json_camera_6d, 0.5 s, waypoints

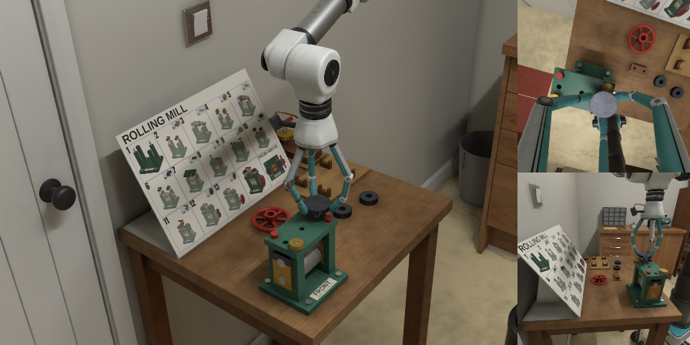R 115 61 1369, 6 84 54, 81 -35 47, 49, tips 0 -31 199, 27 15 199, -27 15 199. Base. Camera 972, -6 -84 -54
{"arm": {"position": [0.115, 0.061, 1.369], "rotation": [-0.585, -0.406, 0.702, 0.809, -0.354, 0.470], "gripper": 0.049, "thumb": [0.000, -0.031, 0.199], "index": [0.027, 0.015, 0.199], "middle": [-0.027, 0.015, 0.199]}, "base": [0.000, 0.000, 0.000]}

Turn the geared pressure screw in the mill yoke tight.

{"arm": {"position": [0.115, 0.061, 1.368], "rotation": [0.674, -0.429, 0.602, 0.737, 0.327, -0.592], "gripper": 0.034, "thumb": [0.000, -0.014, 0.195], "index": [0.006, 0.006, 0.193], "middle": [-0.006, 0.002, 0.193]}, "base": [0.000, -0.001, 0.000]}
